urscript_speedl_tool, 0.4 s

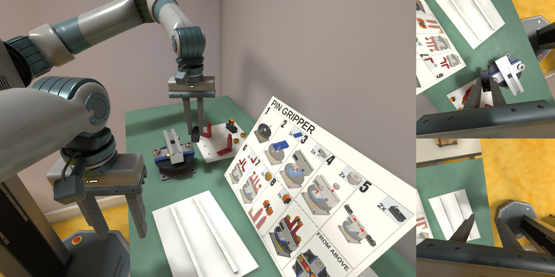R -175 371 257, 0 100 0, -100 0 -3, 64. L -51 359 600, 1 100 0, -100 1 6, 23. Base. Camera 519, -2 55 84, 100 3 0

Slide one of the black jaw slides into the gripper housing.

speedl(in_tool([0.002, 0.000, 0.000, 0.00, 0.00, 0.00]), a=5) # right
rq_move(128) # right
speedl(in_tool([0.144, 0.086, 0.005, 0.00, 0.00, -0.57]), a=5) # left
rq_move(255) # left
set_base([0.000, 0.000, 0.000])
